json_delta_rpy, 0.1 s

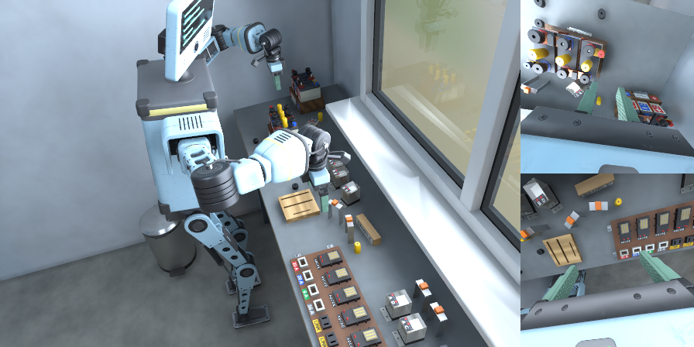R 332 -436 250, 0 1 -100, 0 -100 -1, 110. L 395 283 241, 0 1 -100, 4 100 1, 35. Base. Camera 96 -1275 1113, 7 76 -65, 96 -22 -15

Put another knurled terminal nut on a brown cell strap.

{"left": {"position": {"x": -14.8, "y": -24.3, "z": -2.9}, "rotation": {"roll": 0.1, "pitch": 0.1, "yaw": -1.1}}}
